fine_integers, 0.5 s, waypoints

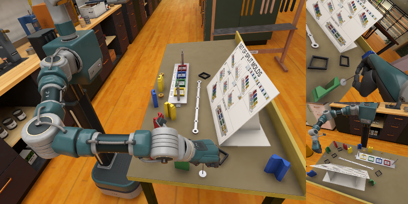R 658 -348 938, 11 7 -99, 86 50 13, 0, tips 18 37 106, 19 52 108, 6 43 71, -10 40 63, -21 39 57. Base. Camera 640 -692 1481, -27 73 -62, 96 23 -14
65762,-34827,93810,15312,26629,1821,0,1756,3748,10630,1948,5199,10789,634,4334,7111,-987,4027,6312,-2138,3931,5682,0,0,0

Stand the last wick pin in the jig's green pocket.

65309,-32728,96620,15115,26720,1843,0,1727,3933,10616,1935,5046,10692,635,4335,7013,-990,4132,6220,-2143,3923,5610,0,0,0
